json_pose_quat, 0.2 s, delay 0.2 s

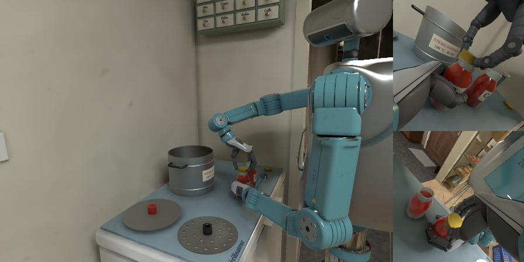R 391 -51 147, 0 0 -100, -96 -26 0, 37, tips 16 20 124, 24 72 125, 7 72 125. L 391 -81 56, 10 -96 -28, -99 -10 0, 21, tips 15 -30 122, 21 -68 123, 4 -64 124. Base. Camera -12 837 504, 57 -80 -19, -81 -58 -4
{"right": {"position": [0.391, -0.051, 0.147], "rotation": [0.002, 0.795, -0.606, 0.001], "gripper": 0.037, "thumb": [0.016, 0.020, 0.124], "index": [0.024, 0.072, 0.125], "middle": [0.007, 0.072, 0.125]}, "left": {"position": [0.391, -0.081, 0.056], "rotation": [0.402, 0.592, -0.536, 0.447], "gripper": 0.021, "thumb": [0.015, -0.030, 0.122], "index": [0.021, -0.068, 0.123], "middle": [0.004, -0.064, 0.124]}, "base": [0.000, 0.000, 0.000]}

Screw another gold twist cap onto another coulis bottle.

{"right": {"position": [0.391, -0.051, 0.142], "rotation": [-0.004, 0.677, -0.736, 0.000], "gripper": 0.021, "thumb": [0.018, 0.046, 0.117], "index": [0.023, 0.059, 0.122], "middle": [0.006, 0.059, 0.121]}, "left": {"position": [0.391, -0.082, 0.056], "rotation": [0.401, 0.593, -0.537, 0.446], "gripper": 0.006, "thumb": [0.018, -0.052, 0.115], "index": [0.021, -0.056, 0.121], "middle": [0.004, -0.056, 0.120]}}
